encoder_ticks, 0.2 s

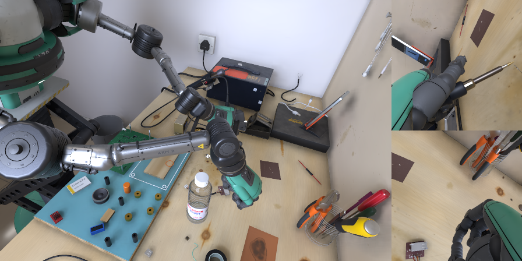R joints 71 17 -47 51 43 -73 35, 689 -149 65, -22 19 -96, 96 -14 -25, 0, tips 17 40 106, 20 51 108, 7 44 69, -10 41 61, -22 40 55. L joints 74 19 -84 74 13 -78 55, 658 118 41, 17 50 -85, -98 6 -17, 0, tips 66 -95 79, 22 -46 76, 5 -43 70, -12 -40 63, -29 -44 58. Torso joints 218. Base. Camera 618 -517 558, -9 76 -64, 98 18 7
2858,2243,1509,2634,2543,1215,2442,0,17,40,106,20,51,108,7,44,69,-10,41,61,-22,40,55,2895,2267,1087,2892,2192,1155,2671,0,66,-95,79,22,-46,76,5,-43,70,-12,-40,63,-29,-44,58,218,0,0,2048

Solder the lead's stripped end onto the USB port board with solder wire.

2857,2243,1509,2634,2543,1215,2442,0,18,41,105,20,49,107,7,44,69,-11,41,61,-21,40,55,2890,2270,1085,2893,2189,1157,2674,0,64,-95,80,23,-47,71,6,-44,66,-12,-42,59,-29,-44,57,218,0,0,2048
